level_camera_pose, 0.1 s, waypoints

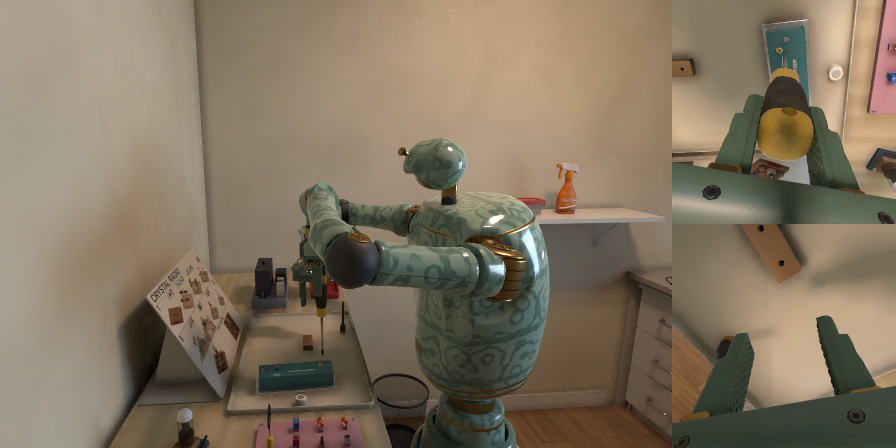R -69 490 1200, 0 100 0, -97 0 24, 48. L -38 353 959, 0 100 0, -19 0 -98, 31. Base. Camera 605, 0 20 98, 100 0 0
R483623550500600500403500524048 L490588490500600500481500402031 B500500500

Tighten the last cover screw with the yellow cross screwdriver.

R483623550500600499403501524048 L486589489500600500541500409025
